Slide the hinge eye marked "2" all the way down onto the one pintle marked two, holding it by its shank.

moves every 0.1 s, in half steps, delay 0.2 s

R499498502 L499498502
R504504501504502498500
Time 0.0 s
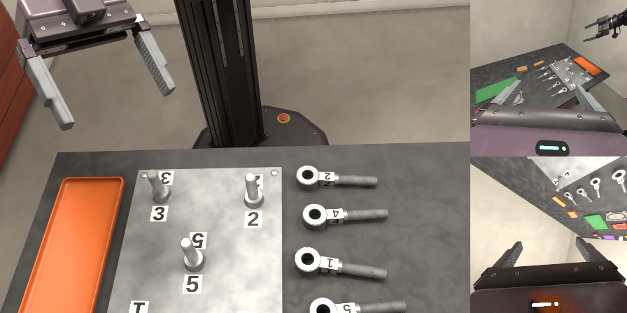C553 R460582331542553426570533563110e375577418 L574564398452547426419507558110e610574512

R516514498508506496500
R530528494514510490500
R542540491522516485500 L501500503
R550550492531524482500
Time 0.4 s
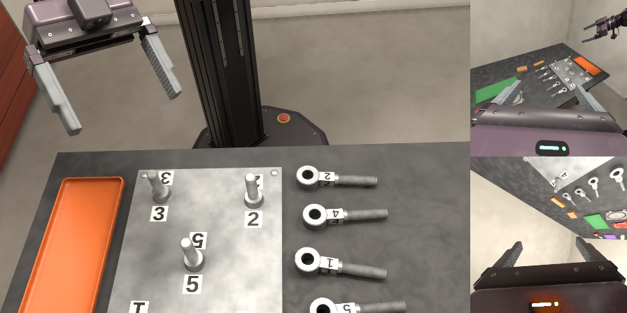C553 R463586330541556428574526562110e375574413 L574564398452547426419507558110e610574512

R557556494536530478500
R559556498539534478500
R555554503539536478500
R553550506538538479500
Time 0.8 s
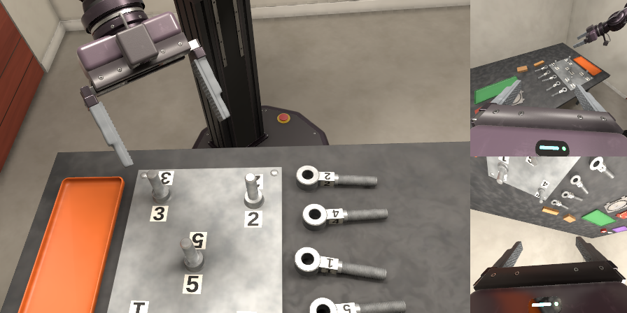C553 R476598328536568436588499548110e383567393 L574564398452547426419507558110e610574512

R550548511536540481500
R551546514535542483500
R548544517534544484500
R548544522533544486500e569486442 Le501502496
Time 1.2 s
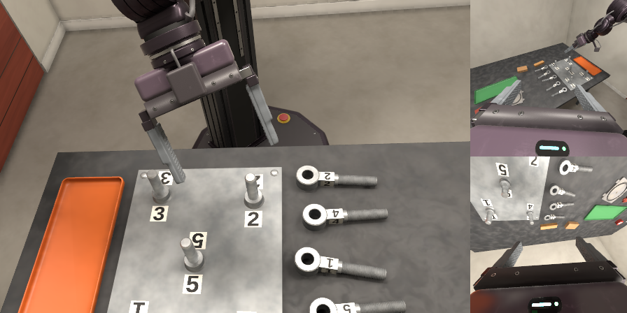C553 R487609329529580447596476516110e396565376 L574564398452547426419507558110e610574512

R547542523531546485500e570476452
R544538524529548488500e568468458
R543538529530548491460e573470462
R544536531530550491460e571470468
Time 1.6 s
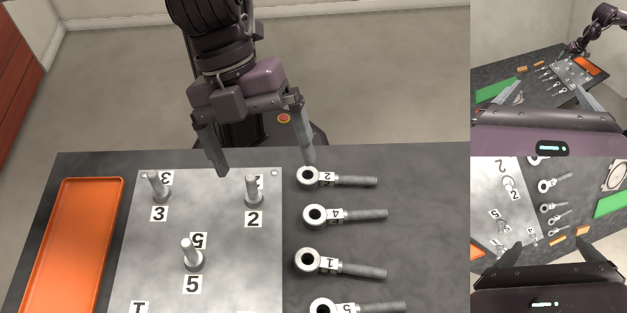C553 R498619334521589459591467475110e411561365 L574564398452547426419507558110e610574512

R545538534527550491460e571464475
R545536537526550493460e577456481
R543534540525552495460e581456486
R542536542524552496464e580460490
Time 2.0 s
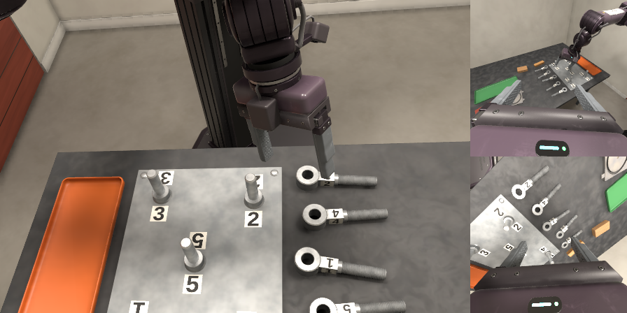C553 R508628341513595473572472437076e427553359 L574564398452547426419507558110e610574512

R544540543523552498500e583466494
R545542541521554502500e587482495
R545546541519554503500e585508494
R545556541518554502500e576530493
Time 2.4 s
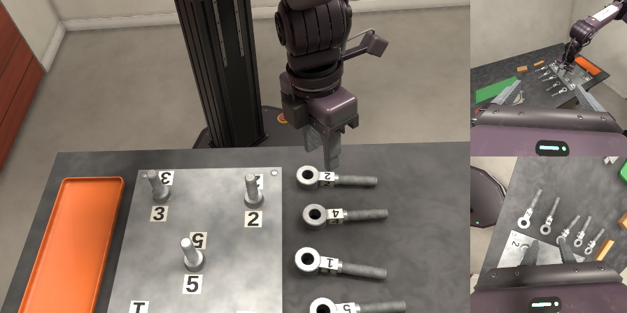C553 R518637350505599486540485410040e445545358 L574564398452547426419507558110e610574512

R543564540517554504500e577542496
R536568536514550504500e566546498
R526566526509540504500e550546500
R513554516504526501500e535536501
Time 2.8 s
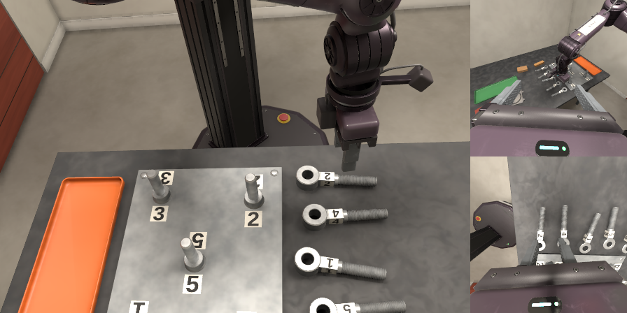C553 R528651358498600498501498400040e461553357 L575564398452547426419507558110e610574512

R504534508501512498500e514522500
R498518503
R496510502
R497506501
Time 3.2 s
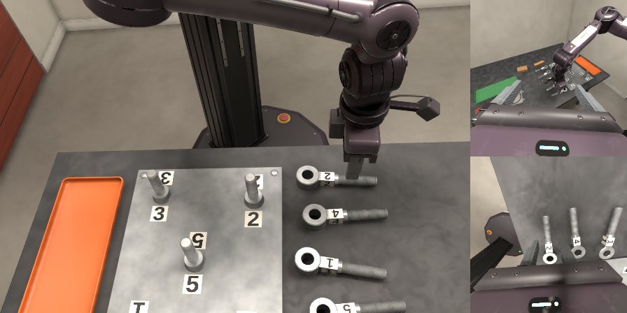C553 R530660360497600500488500401040e465559357 L575564398452547426419507558110e610574512

R500502500
hold
hold
hold
